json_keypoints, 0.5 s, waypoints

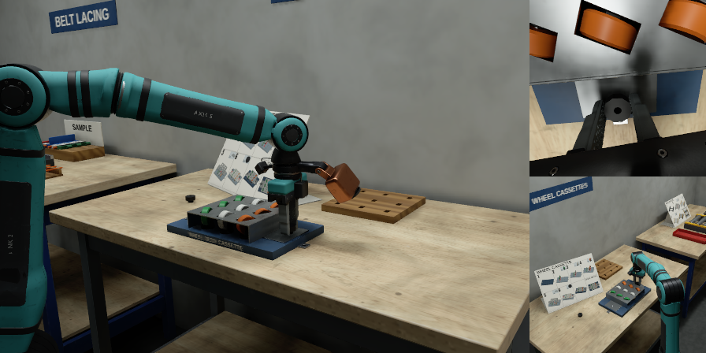R 660 -167 42, 0 0 -100, 87 49 0, 31. Camera 89 -1094 420, 47 85 -23, 87 -49 -4
{"arm": {"points": [660.3, -167.4, 161.9, 638.5, -179.6, 41.9, 682.4, -154.6, 42.0]}}

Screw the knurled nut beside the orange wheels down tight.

{"arm": {"points": [660.5, -167.5, 161.5, 643.0, -152.4, 41.6, 677.6, -182.2, 41.5]}}
